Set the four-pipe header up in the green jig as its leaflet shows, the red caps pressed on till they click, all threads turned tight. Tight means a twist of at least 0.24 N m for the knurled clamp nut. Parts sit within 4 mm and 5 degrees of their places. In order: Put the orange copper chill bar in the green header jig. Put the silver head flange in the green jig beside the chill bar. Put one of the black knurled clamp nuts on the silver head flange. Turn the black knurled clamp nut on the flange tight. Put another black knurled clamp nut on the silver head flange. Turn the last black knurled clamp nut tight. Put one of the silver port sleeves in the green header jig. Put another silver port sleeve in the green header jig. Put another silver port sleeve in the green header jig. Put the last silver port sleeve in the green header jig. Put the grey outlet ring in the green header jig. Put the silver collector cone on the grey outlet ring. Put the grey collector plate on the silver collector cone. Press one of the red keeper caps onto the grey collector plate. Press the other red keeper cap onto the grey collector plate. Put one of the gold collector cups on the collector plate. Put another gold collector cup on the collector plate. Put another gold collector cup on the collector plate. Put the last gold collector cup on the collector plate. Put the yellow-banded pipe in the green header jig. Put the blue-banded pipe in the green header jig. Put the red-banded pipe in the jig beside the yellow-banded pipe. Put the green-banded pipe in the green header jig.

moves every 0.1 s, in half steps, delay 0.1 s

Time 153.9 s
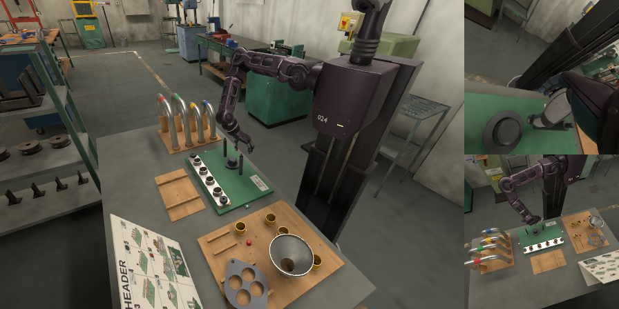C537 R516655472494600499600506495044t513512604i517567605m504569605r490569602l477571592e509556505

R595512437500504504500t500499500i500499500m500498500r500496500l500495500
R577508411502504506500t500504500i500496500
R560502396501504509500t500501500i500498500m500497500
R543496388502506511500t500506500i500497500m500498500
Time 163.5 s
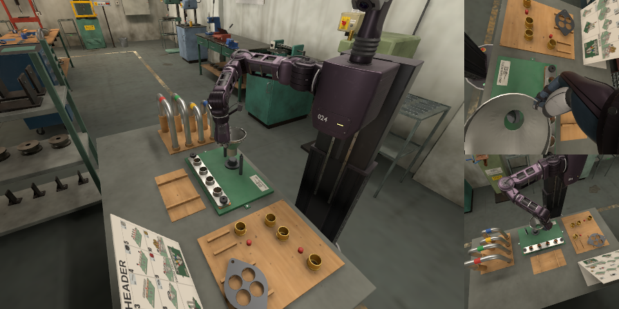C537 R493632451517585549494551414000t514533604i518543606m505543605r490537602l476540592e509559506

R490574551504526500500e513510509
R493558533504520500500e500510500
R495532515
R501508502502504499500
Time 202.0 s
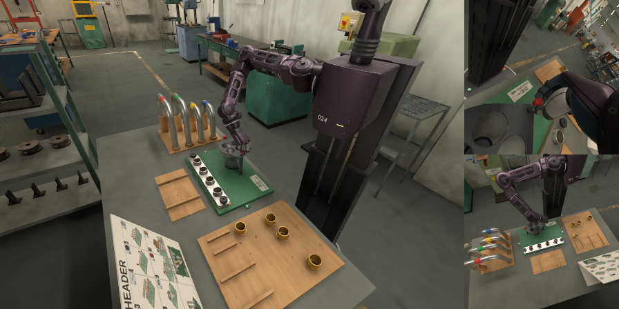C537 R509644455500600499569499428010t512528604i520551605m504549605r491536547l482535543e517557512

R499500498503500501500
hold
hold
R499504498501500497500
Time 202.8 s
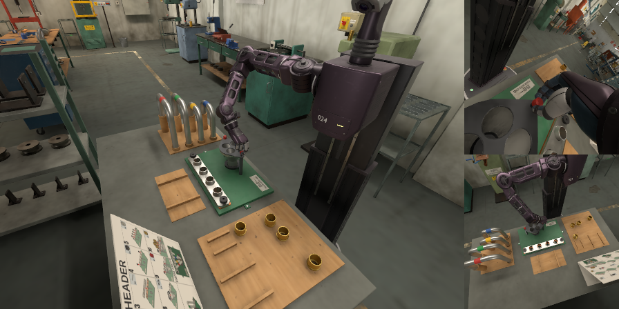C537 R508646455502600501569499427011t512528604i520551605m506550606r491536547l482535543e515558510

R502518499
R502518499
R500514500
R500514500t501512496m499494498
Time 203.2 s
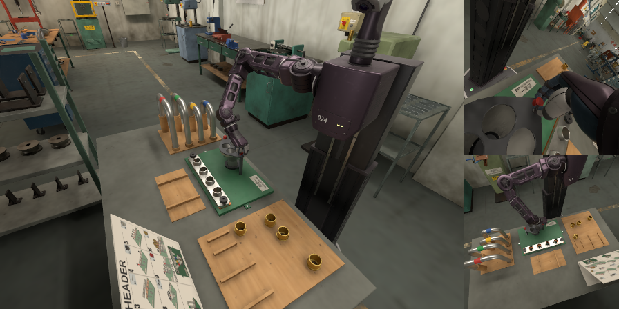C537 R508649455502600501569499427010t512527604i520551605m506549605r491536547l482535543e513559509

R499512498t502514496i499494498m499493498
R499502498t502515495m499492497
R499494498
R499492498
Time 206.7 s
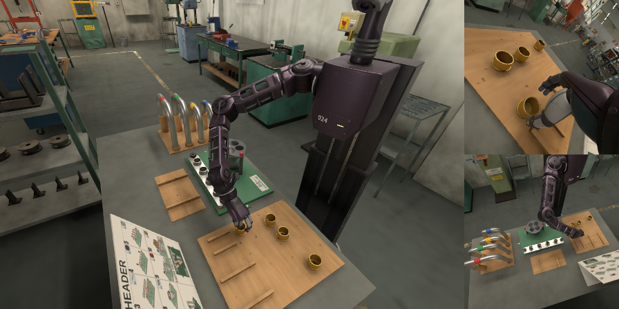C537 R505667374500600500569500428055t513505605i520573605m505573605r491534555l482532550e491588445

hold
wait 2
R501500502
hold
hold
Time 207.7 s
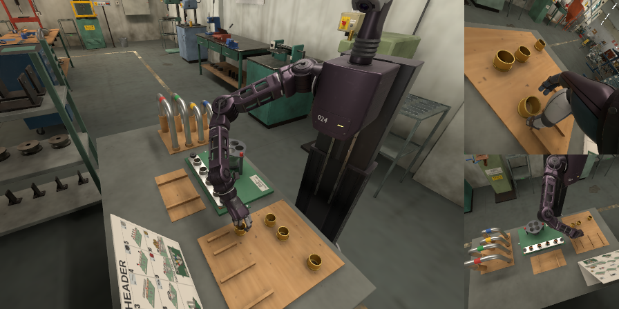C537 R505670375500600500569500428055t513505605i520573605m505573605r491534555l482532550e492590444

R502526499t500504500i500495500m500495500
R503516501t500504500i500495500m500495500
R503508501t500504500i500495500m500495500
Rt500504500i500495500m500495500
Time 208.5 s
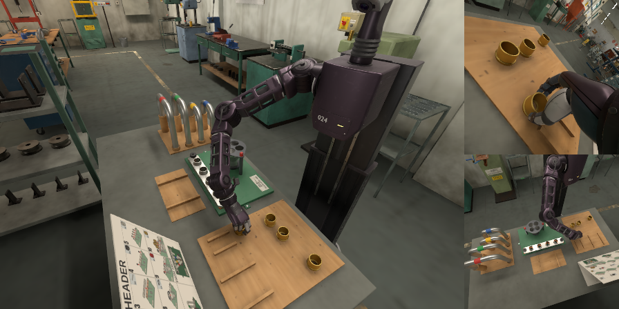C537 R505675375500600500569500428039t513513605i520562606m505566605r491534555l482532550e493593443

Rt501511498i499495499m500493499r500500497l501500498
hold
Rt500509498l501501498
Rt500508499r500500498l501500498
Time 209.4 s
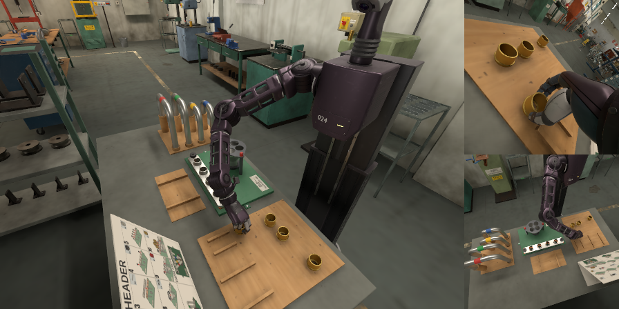C537 R505671375500600500568500427036t513514604i520562605m505563605r492534550l482533545e491589446

R497432570500524504500t500510499i500495499m500495499r500501498l500501499e476430586
R497440589499528503500t501511498i500494499l500501499e488434600
R499450603499530503500t501513498m500494499
R498458605499530503500i499494499r500501499l500501499
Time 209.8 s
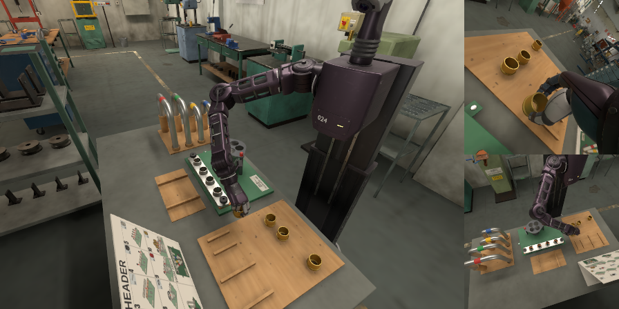C537 R504658389497600500556501417036t513514604i520562605m505562605r492534548l482534544e488576465

R497464608499530503500t501512498
R495466608499528503500m500494498
R494464606499528503500
R494462603499528503500
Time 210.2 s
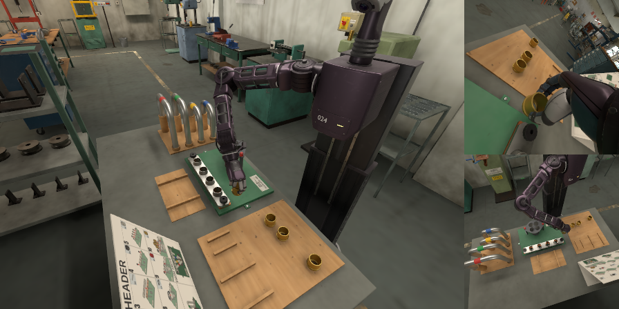C537 R502651410495600499538501408035t513514604i520562605m505562605r492535548l482535543e496568488

R493456601500528504500r500501499
R493454601500530504500
R493454601500530504500
R494456603499528503500
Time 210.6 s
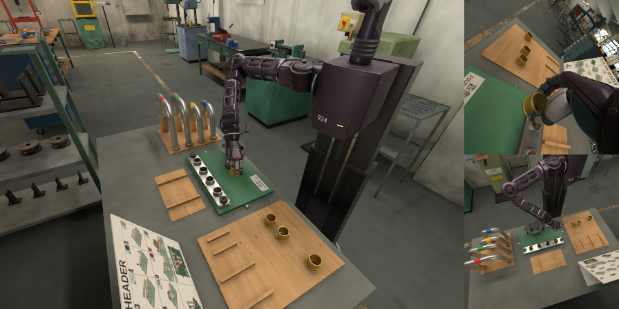C537 R500643431492600500519502402035t513514604i520562605m505562605r492536547l482535543e512560508

R495464605499528503500e608464574
R499472607499528503500e608466559
R502486608500530504500e606472549
R506498610500530504500e604482538
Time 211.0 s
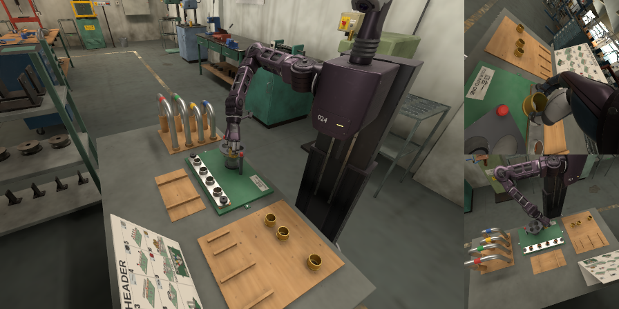C537 R500636452490599501500501400035t513514604i520562605m505562605r492536547l482535543e533552521

R507512609500530504500e602500530
R510520605499528503500
R509524596499526503500
R508522580499522503500
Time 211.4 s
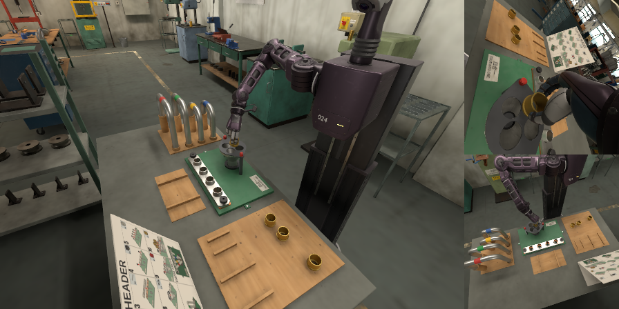C537 R501639473487599503480500402035t513514604i520562605m505562605r492536547l482535543e553554526

R506514546501514502500
R501506516
hold
hold
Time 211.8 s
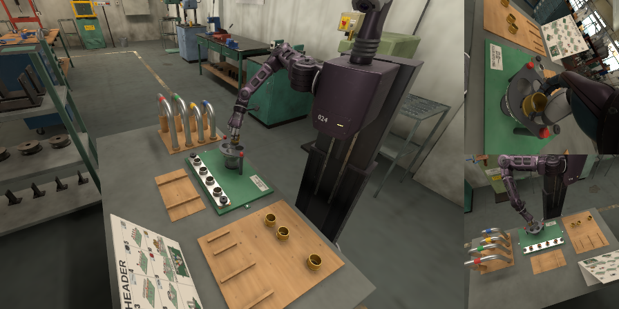C537 R502641482487599503472499404035t513514604i520562605m505562605r492536547l482535543e558556526

R501498497
R501502497
R498508494497500502500
R496510493
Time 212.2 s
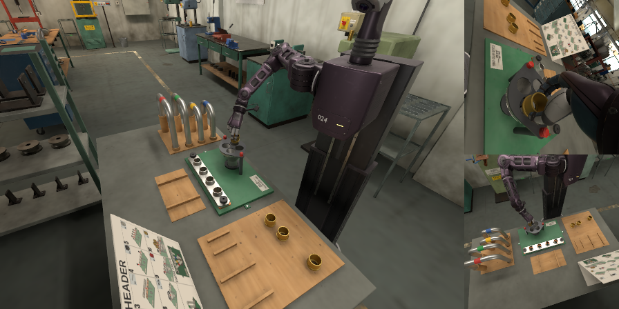C537 R501642482487599504472500404035t513514604i520562605m505562605r492536547l482535543e558557526

R497510495497500502500
R500508496499500498500
R502506496498500494500
R502504496497500488500
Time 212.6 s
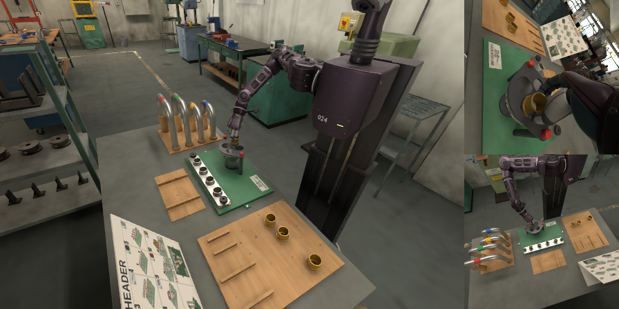C537 R501644481486599501472497404035t513514604i520562605m505562605r492536547l482535543e558560526

R496504498495500484500
R494506499495500484500
R493508500496500486500
R496506498
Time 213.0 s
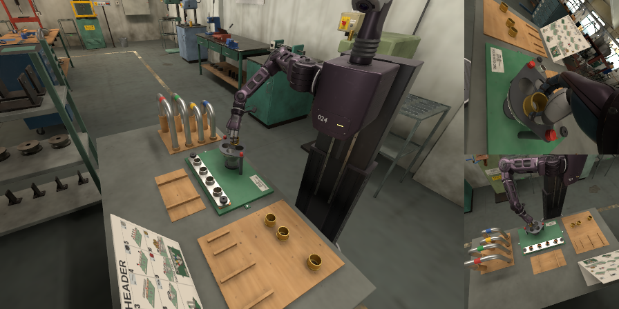C537 R501645482496600498472497404035t513514604i520562605m505562605r492536547l482535543e554562526

R499504498500500496500
R501500497
hold
hold
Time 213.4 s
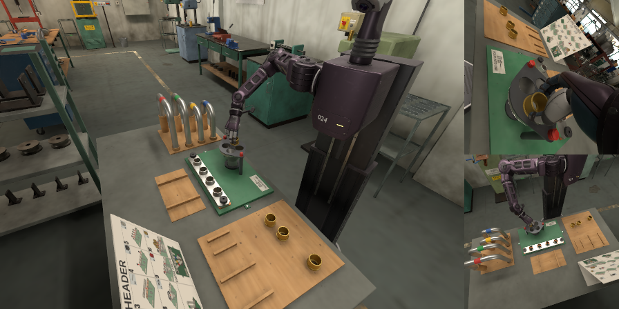C537 R501646482499600497472497404035t513514604i520562605m505562605r492536547l482535543e553562526

hold
hold
R500500496
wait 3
R500502496t500506499i500497499m500497499
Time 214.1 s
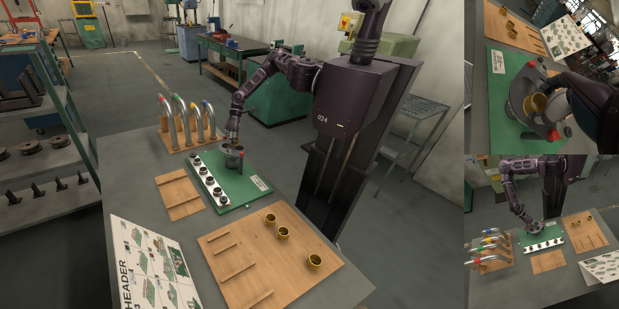C537 R500646481499600497471497404035t513514604i520562605m505562605r492536547l482535543e553562526

R500504496t500501500i500499500m500499500
Rt500498500i500502500m500502500
R499498498t500496500i500505500m500505500
R499476498t500494500i500508500m500508500r500500501l500500501
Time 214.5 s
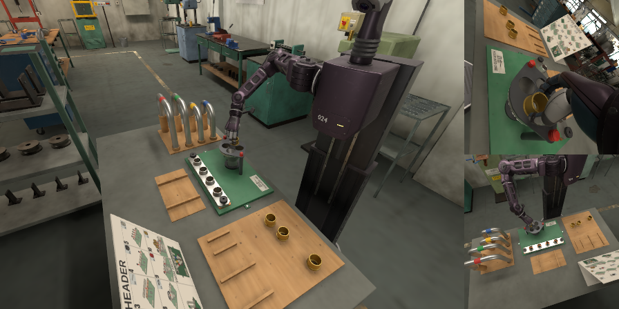C537 R500646481499600497472497404040t513512604i520564605m505564605r492536547l482535543e553562526

R501450494500498500500t500499500i500503500m500503500r500498502l501498502
R511436472500484500500t500495500i500506500m500506500r500498505l500498504
R521440447500470500500t500497500r500499503l500500503
R528458421501460502500r500500502l500500502
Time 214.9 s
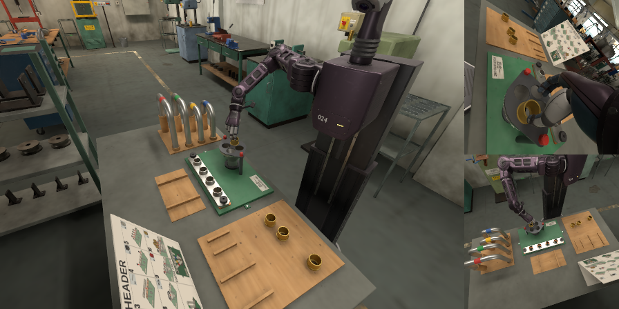C537 R502636477499600497481497402052t513507604i520571605m505571605r492534551l482533546e554556526

R531480407503458501500r500500502l500500501
R535500398502456499500l500500501
R535512398500458500500l500500502
R535522398500456500500r500500502
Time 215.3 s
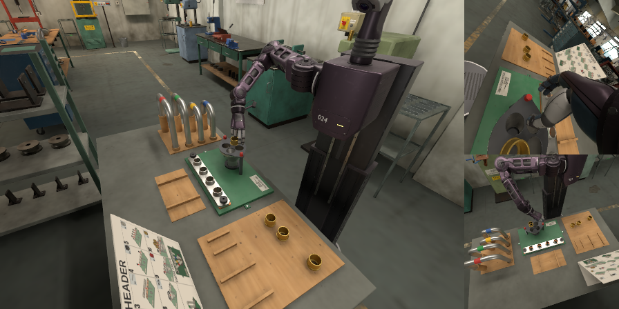C537 R509634459499600498510498400054t513506604i520572605m505573605r492534553l482533548e540554523

R536528399500458500500l501499502
R534534400500458500500r500500502l501500501
R534536400500458500500
R533538403500456500500l500500501
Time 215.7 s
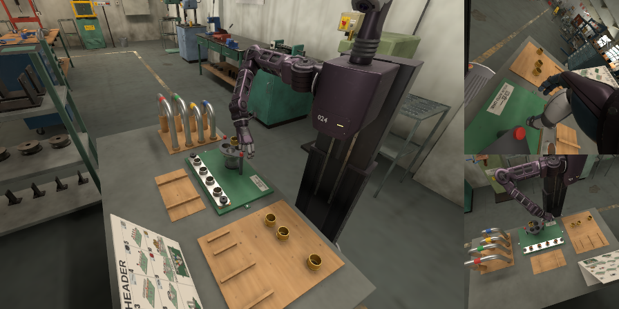C537 R515641440500600498537499407054t513506604i520572605m505573605r492534555l482533549e518559513

R534542405500456500500
R534544405500456500500
R534544405501456502500e410542377
R534542405501456502500e423540367
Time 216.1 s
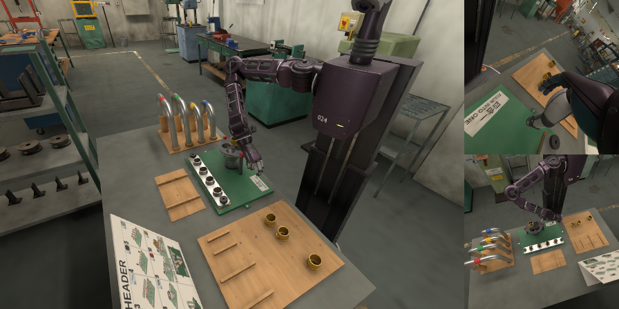C537 R522649421500600499563499422054t513506604i520572605m505573605r492534555l482533550e498567491

R533542406501458502500
R534542405500458500500
R534542405500458500500
R536542407500456500500
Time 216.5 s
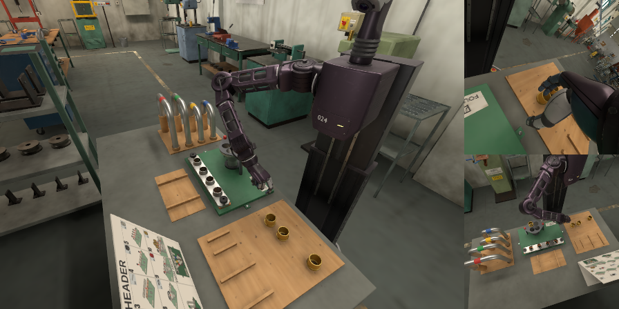C537 R528658403500600500583500444054t513506604i520572605m505573605r492534555l482533550e488576464

R534542408500456500500
R531542414500460500500
R528538425500466500500e519538398
R519524452498478501500
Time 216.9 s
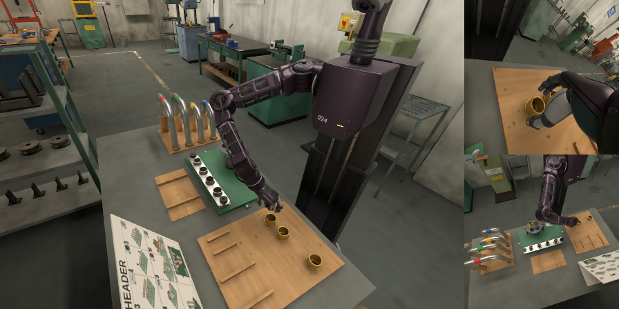C537 R534666386501600500595500468054t513506604i520572605m505573605r492534555l482533550e490585441

hold
hold
hold
hold
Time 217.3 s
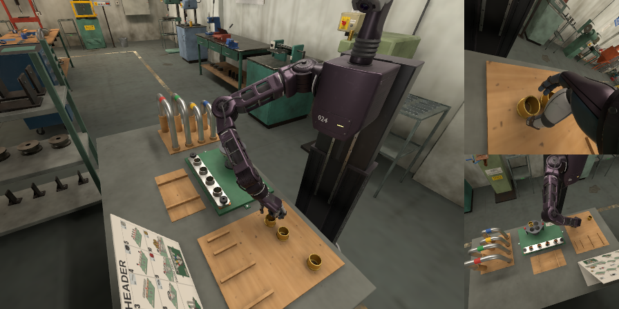C537 R535667384500600500596500472054t513506604i520572605m505573605r492534555l482533550e491586438

R503500498
R504500500
hold
hold
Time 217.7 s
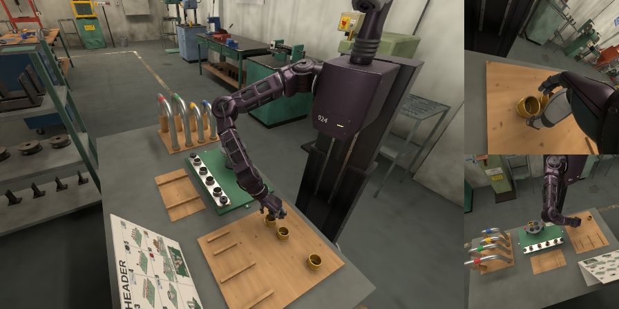C537 R535667384500600500596500472054t513506604i520572605m505573605r492534555l482533550e491586438

R503498501
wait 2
R502518499
R501536497503500501500t500505500i500494500m500495500
R502540499
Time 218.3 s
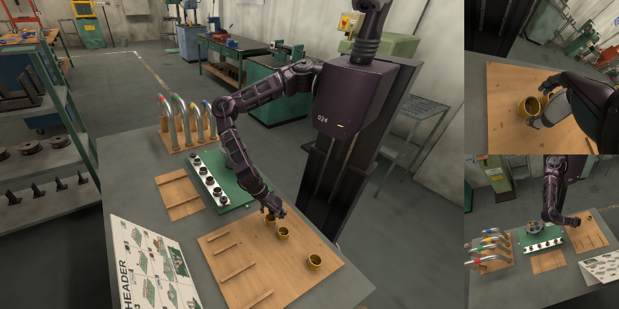C537 R535669384500600500596500472054t513506604i520572605m505573605r492534555l482533550e492588437

R502528499t500505500m500495500
R503516501t500505500i500495500m500495500
R502508499t500504500i500495500m500495500
Rt500504500i500495500m500495500
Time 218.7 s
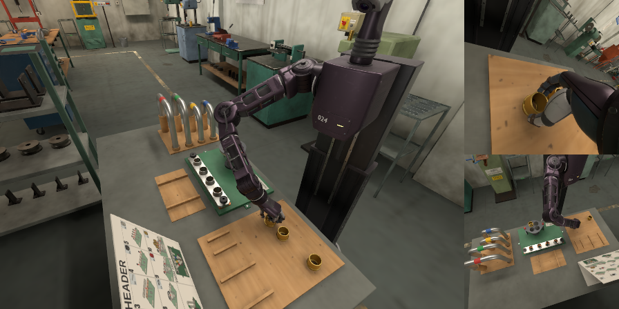C537 R535674384500600501596500472041t513512604i520565605m505566605r492534555l482533550e493591437

Rt500504500i499500500m500495500
Rt500499500i500501500m500498500
Rt500504500i500498500l500500499
Rt500509499i500495500m500497499r500500498l500500498
Rl501500498
Rt500509498i499495499m500495498r500500497l501500498
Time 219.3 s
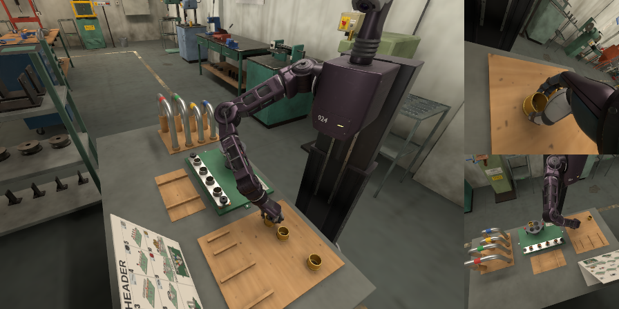C537 R535675384500600501596500472036t513514605i520562606m505563605r492534553l482533548e493591437

Rt500509499i499494499m500494499l501500498
Rr500500498
R502496499t501510499r500500498l500500498
R502482499t501511498r500500498l500500498
R501464502500502500500r500500498
R495440518498514501500r499500498l500500498e475452532
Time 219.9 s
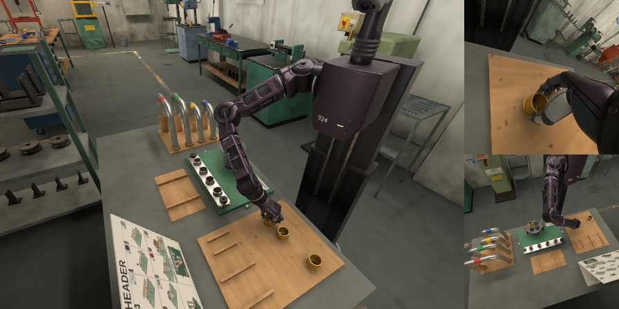C537 R535673384500600501596500472035t513514605i520562605m505562606r492534550l482533545e492589437

R485428536498528504500t500512498l500501498
R473428558498538504500t500513498i499494499m500494498r500501498
R464438575499542503500r500501499
R458450583499544503500t501513498r500501499l500501499
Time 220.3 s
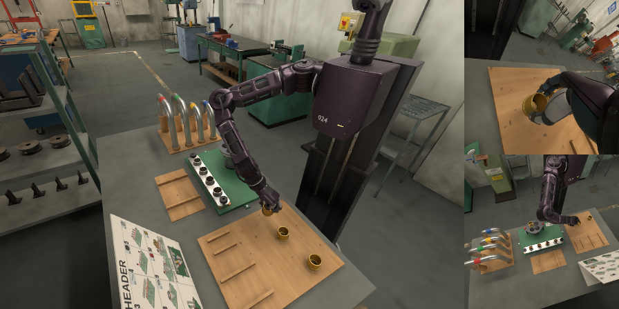C537 R531660392498600499589502454035t513515604i520562605m505562605r492534548l482534543e487577453

R455462585499544503500r500501499
R449470584498542504500
R444472583498542504500
R441470582498542504500
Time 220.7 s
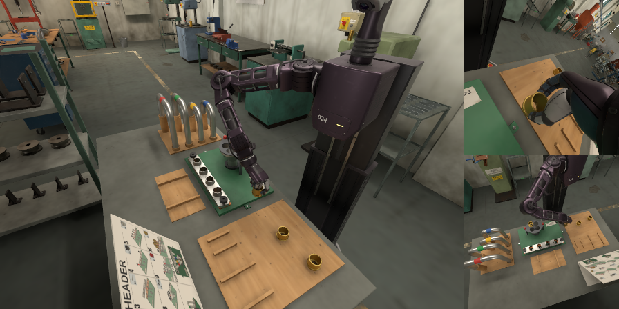C537 R521653409495600499572502430035t513515604i520562605m505562605r492535547l482535543e492570479

R440468578499544503500
R439466576499542503500
R439466576500542504500
R443466581499542506500
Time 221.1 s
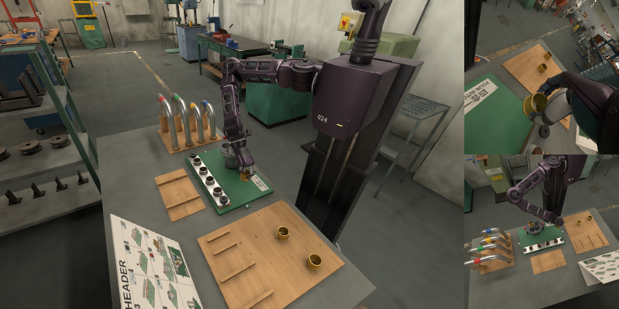C537 R508646424493600499549503413035t513515604i520562605m505562605r492535547l482535543e504563500

R446468584499544506500e586476580
R454472588498542504500e588482572
R461476591499542503500e593488564
R469482597499542503500
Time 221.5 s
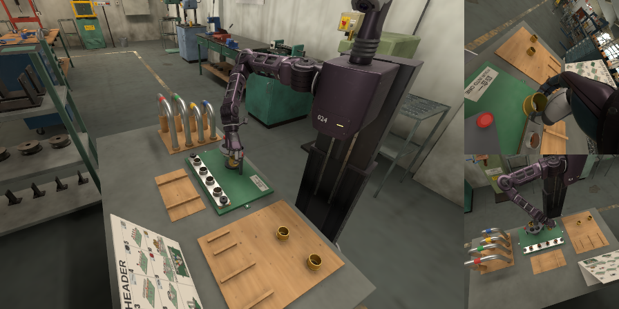C537 R498640442490600500521502402035t513515604i520562605m505562605r492535547l482535543e521559515

R476488600498544504500
R483496603499544506500
R485502604500544504500
R486510594499540503500
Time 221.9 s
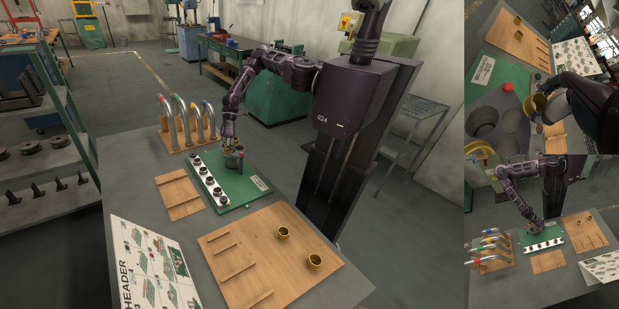C537 R493639462488599502492501400035t513515604i520562605m505562605r492535547l482535543e539557523

R486516580499534503500
R492514550499522503500
hold
R498500501
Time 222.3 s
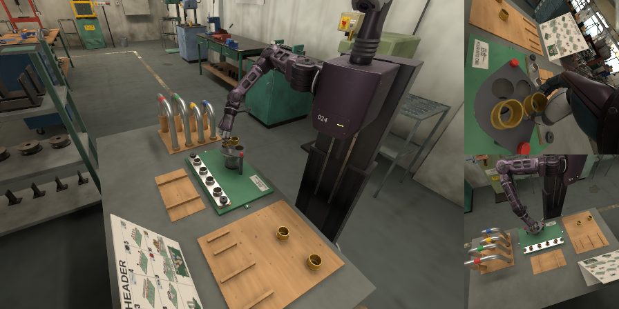C537 R491641476487599503472500404035t513515604i520562605m505562605r492535547l482535543e547558525

hold
hold
R498506494497500499500
R496512493494500499500
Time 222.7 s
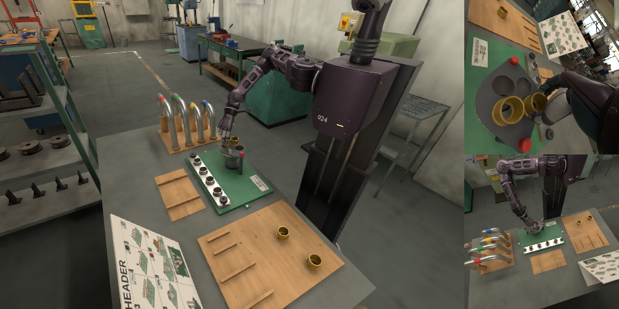C537 R491642476487599503472499404035t513515604i520562605m505562605r492535547l482535543e547559525

R497512495494500499500
R500508496
R504506495498500497500
R504504495497500492500
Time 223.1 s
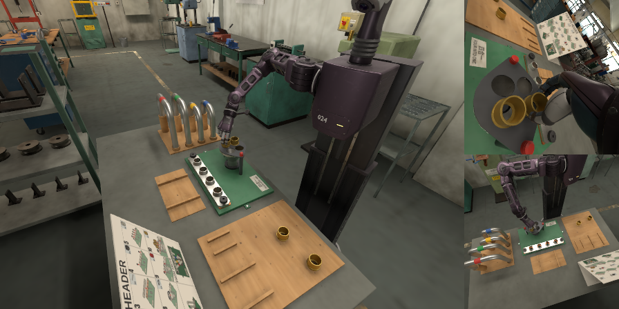C537 R490644475488599500472497404035t513515604i520562605m505562605r492535547l482535543e546562525

R501504497496500486500
R494506499495500482500
R492508498495500484500
R492508498498500489500
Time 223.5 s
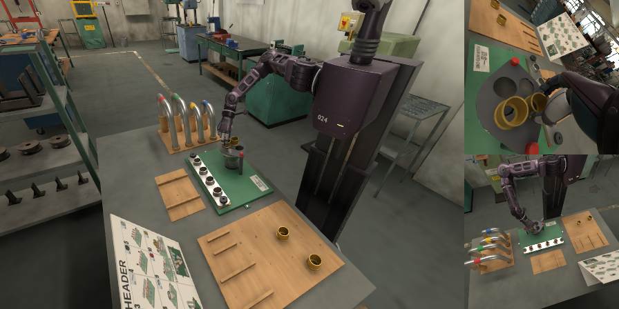C537 R490645476498600497472497404035t513515604i520562605m505562605r492535547l482535543e543564524

hold
R501500497499500498500
hold
hold
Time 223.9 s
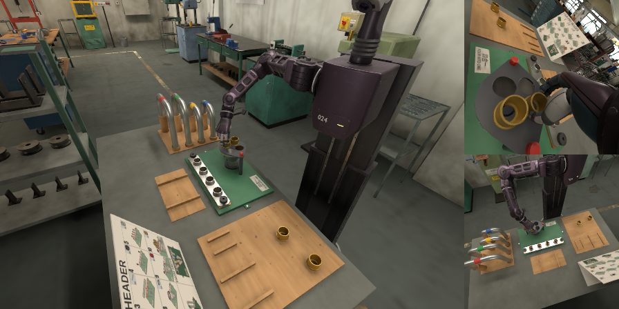C537 R490646476500600496472496404035t513515604i520562605m505562605r492535547l482535543e543565523

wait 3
R498500497
hold
R498500494
R500500496
hold
hold
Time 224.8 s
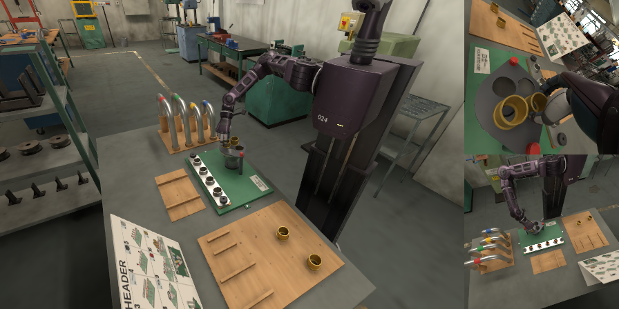C537 R490646476500600496472497404035t513514605i520561605m505562605r492535547l482535543e542565523

R500504496t499507499i500497499m500497499
Rt499500500i500499500m500499500
R498504497t500498500i500502500m500502500
R499500498t500497500i500505500m500505500
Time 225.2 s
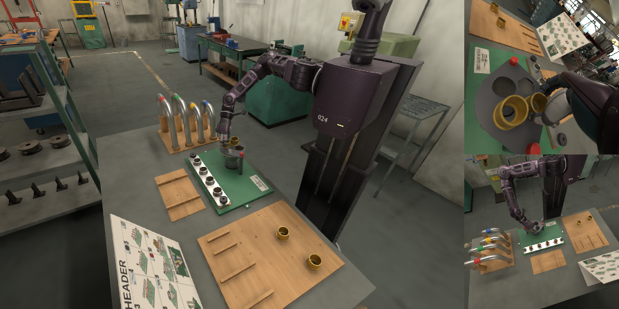C537 R490646475500600496472496404038t513512605i520562605m505562605r492535547l482535543e542565523

R499478498t500494500i500510500m500509500r500500501l500500501
R504452495502498499500t500499500i500504500m500503500l500498502
R514438474502486499500t500495500i500507500m500506500r500499505l500499504
R527440450500474500500t500497500r500499503l500499503
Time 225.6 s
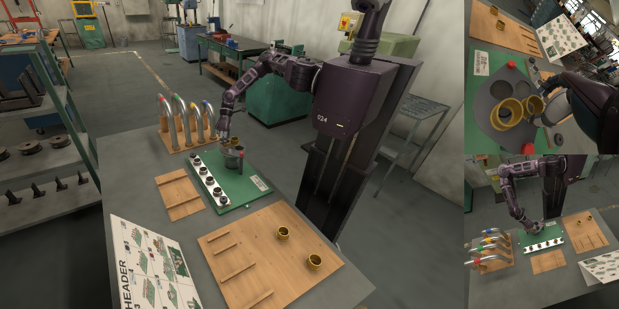C537 R490639474501600497475497403048t513508605i520569605m505569605r492535549l482533545e544561524

R539460423500466500500
R546482407501462502500i500501500r500499503l500500503
R549500398501460502500e443500481
R551512397500460500500
